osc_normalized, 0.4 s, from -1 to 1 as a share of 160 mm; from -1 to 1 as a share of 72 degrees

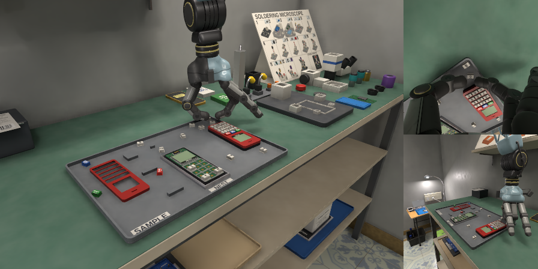R 492 -584 22, -8 -4 -100, -85 -52 9, 14, tips 0 -20 158, 30 125 157, 0 18 160, -30 124 157. Camera 170 102 345, 41 -80 -44, -89 -46 0

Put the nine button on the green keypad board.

[-0.007, 0.004, -0.051, 0.000, 0.000, 0.000, 0.88, 0.000, 0.015, 0.000, 0.000, -0.004, 0.006, 0.000, -0.012, -0.003, 0.000, 0.000, 0.000]
